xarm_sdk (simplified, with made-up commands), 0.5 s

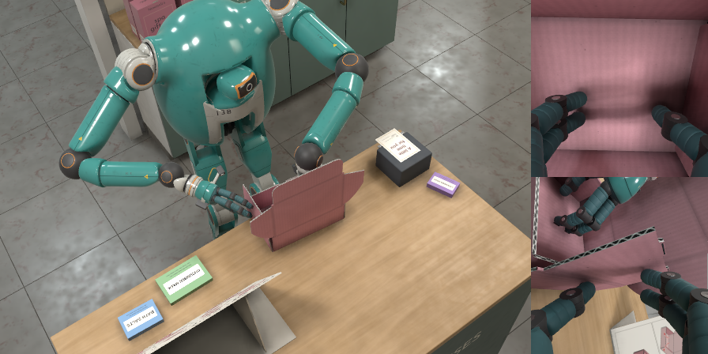R 497 -139 105, 77 60 -22, 37 -14 92, 45, tips 0 -33 145, 12 29 147, -12 29 147. L 525 41 19, 0 -1 -100, 3 100 -1, 66, tips 0 42 145, 12 -41 146, -12 -43 146. Base. Camera 1451 -442 1459, -59 23 -77, 45 89 -8
right.set_servo_cartesian([496.8, -139.3, 105.0, 103.7, -19.1, 123.4])
right.set_gripper_position(306)
right.move_thumb(0.0, -33.4, 145.5)
right.move_index(11.5, 29.2, 146.6)
right.move_middle(-11.5, 28.9, 146.6)
left.set_servo_cartesian([524.8, 41.3, 19.0, -179.5, 0.0, 178.3])
left.set_gripper_position(448)
left.move_thumb(0.0, 41.8, 145.3)
left.move_index(11.5, -40.5, 146.3)
left.move_middle(-11.5, -42.9, 146.4)
base.move(0.0, 0.0, 0.0)

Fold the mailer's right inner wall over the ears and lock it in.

right.set_servo_cartesian([492.2, -133.0, 98.9, 103.4, -10.7, 124.5])
right.set_gripper_position(257)
right.move_thumb(0.0, -28.8, 145.6)
right.move_index(11.5, 30.0, 146.8)
right.move_middle(-11.5, 28.1, 147.0)
left.set_servo_cartesian([524.6, 42.6, 9.1, -180.0, -0.2, 178.4])
left.set_gripper_position(482)
left.move_thumb(0.0, 43.5, 145.6)
left.move_index(11.5, -43.9, 147.4)
left.move_middle(-11.5, -45.0, 147.5)
base.move(-0.1, -0.1, 0.0)
